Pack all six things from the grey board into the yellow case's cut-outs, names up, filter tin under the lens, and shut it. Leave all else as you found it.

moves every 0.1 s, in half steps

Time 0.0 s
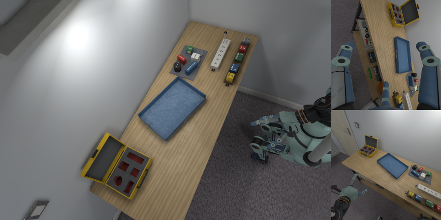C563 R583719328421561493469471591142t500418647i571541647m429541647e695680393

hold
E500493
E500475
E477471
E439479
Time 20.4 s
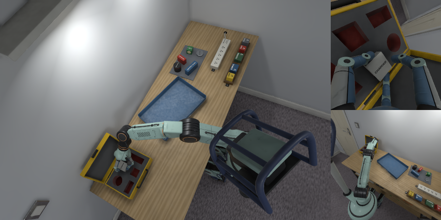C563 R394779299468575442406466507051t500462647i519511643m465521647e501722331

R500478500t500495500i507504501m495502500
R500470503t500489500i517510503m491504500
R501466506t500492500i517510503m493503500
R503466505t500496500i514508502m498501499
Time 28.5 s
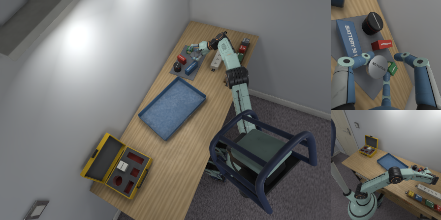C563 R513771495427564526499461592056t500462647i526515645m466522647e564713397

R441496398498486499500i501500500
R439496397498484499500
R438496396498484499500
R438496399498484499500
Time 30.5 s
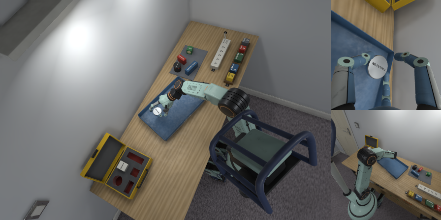C563 R446767381427564475442462572057t500461647i527515645m465521647e548685347

R439494397498482499500
R439494400499480502500
R439494400499480502500
R438496401500482500500
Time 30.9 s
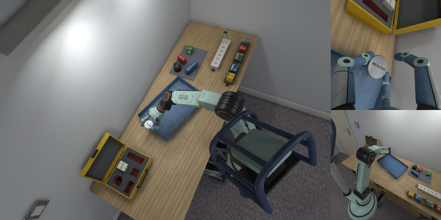C563 R433766358432564465432462563057t500461647i527515645m465521647e544686343

R438496399500482500500
R438496399499482502500
R439494400499482502500
R438494399499482502500
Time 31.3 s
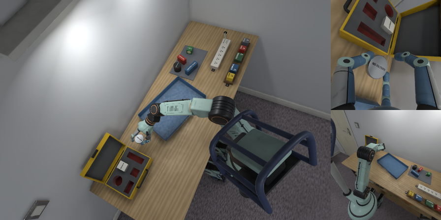C563 R419765335437564456424462553057t500461647i527515645m465521647e536689341

R439496400499484502500
R438496399500486500500
R436496397500486500500
R436496397499484502500
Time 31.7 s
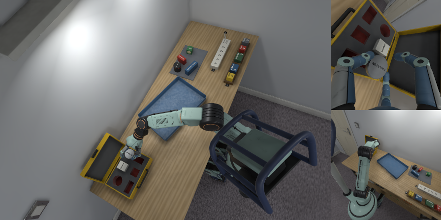C563 R406764312443564449418462544057t500461647i527515645m465521647e525695336

R438496399499486502500
R438496401499488502500
R438498399499488502500
R440504403499488502500
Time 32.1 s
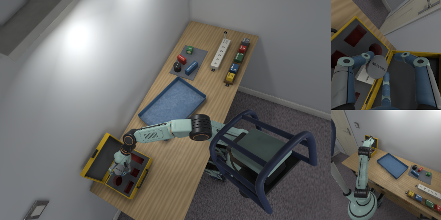C563 R393763289448564443414462535057t500461647i527515645m465521647e512706328

R452526423499490502500
R466548447499494502500
R483552473
R495546493
